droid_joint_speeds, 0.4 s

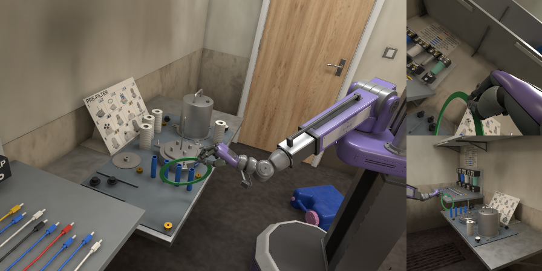R joints -43 65 95 -121 -53 128, 658 375 959, 86 0 -50, 50 0 86, 0, tips 17 43 121, 23 51 120, 5 52 123, -8 28 64, -17 31 57. Torso joints 706. Base. Camera 532 1252 1555, 13 -86 -49, -96 -22 14

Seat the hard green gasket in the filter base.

[0.29, 0.31, -0.077, 0.16, 0.21, -0.30, 1.00, 0.000, 0.000, 0.000, 0.000, 0.000, 0.000, 0.000, 0.000, 0.000, 0.000, 0.000, 0.000, 0.000, 0.000, 0.000, 0.000, 0.000, 0.000, 0.000]
